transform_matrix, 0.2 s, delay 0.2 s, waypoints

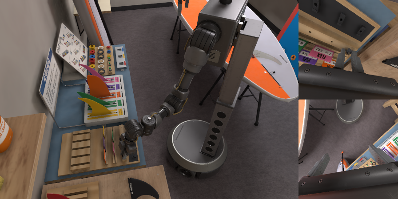R 302 -96 507, 0 0 -100, 0 100 0, 110. L 280 715 42, 21 28 -94, -81 59 0, 18. Base. Camera -126 1166 1105, 32 -60 -73, -89 -46 -1
right matrix: -1.000 0.001 -0.001 0.302 0.001 1.000 0.001 -0.096 0.001 0.001 -1.000 0.507; gripper: 0.110
left matrix: -0.554 -0.806 0.209 0.280 -0.755 0.592 0.284 0.715 -0.352 -0.001 -0.936 0.042; gripper: 0.018
base: 0.000 0.000 0.000

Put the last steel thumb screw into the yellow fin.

right matrix: -1.000 0.001 0.000 0.302 0.001 1.000 0.001 -0.097 0.000 0.001 -1.000 0.507
left matrix: -0.553 -0.807 0.209 0.279 -0.755 0.591 0.284 0.715 -0.353 -0.001 -0.936 0.042; gripper: 0.000
